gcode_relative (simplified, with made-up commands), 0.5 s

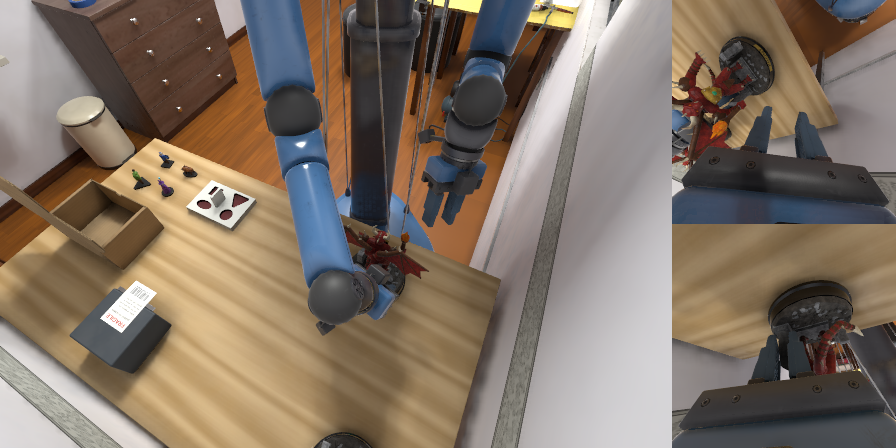R 476 47 64, -46 34 -82, -59 -81 -1, 16. L 356 142 152, 34 -9 -93, -37 90 -22, 34. Base. Camera 751 13 687, -55 -11 -83, -13 99 -4

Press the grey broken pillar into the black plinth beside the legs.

T1 G91 G1 X-0.3 Y-0.1 Z0.9 A0.0 B0.0 C0.0 S31.1
